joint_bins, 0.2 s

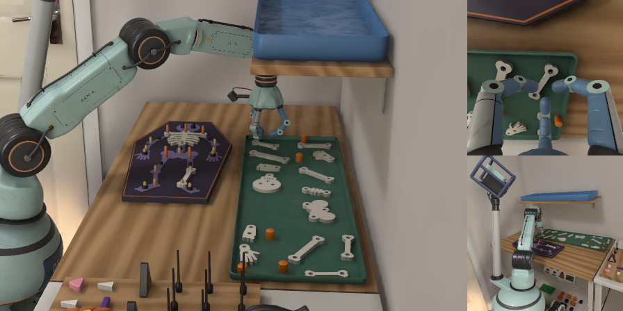R joints -32 37 55 -8 76 -28, 552 323 31, 0 0 -100, 48 88 0, 25, tips 0 -21 133, 18 10 132, -18 11 132. Torso joints 28. Base. Camera 565 -1535 745, -5 92 -38, 100 5 1

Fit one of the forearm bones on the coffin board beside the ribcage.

128 128 127 128 128 127 46 128 128 128 128 128 128 128 128 128 128 128 128 128
